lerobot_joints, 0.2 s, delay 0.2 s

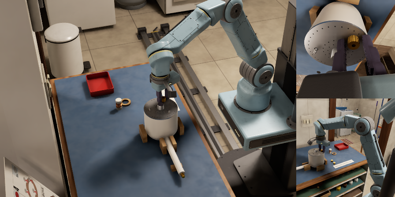R joints -13 23 11 86 -29 84 67, 537 185 1037, 0 0 -100, -92 -40 0, 26. Torso joints 426. Camera 911 1550 2172, -18 -76 -62, -97 26 -3
{"j1.pos": -13.3, "j2.pos": 23.0, "j3.pos": 11.4, "j4.pos": 86.2, "j5.pos": -29.2, "j6.pos": 84.3, "j7.pos": 67.5, "grip.pos": 36, "t1.pos": 426.3}

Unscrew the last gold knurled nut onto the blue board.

{"j1.pos": -19.4, "j2.pos": 21.8, "j3.pos": 1.4, "j4.pos": 87.5, "j5.pos": -24.8, "j6.pos": 83.6, "j7.pos": 109.9, "grip.pos": 36, "t1.pos": 426.3}
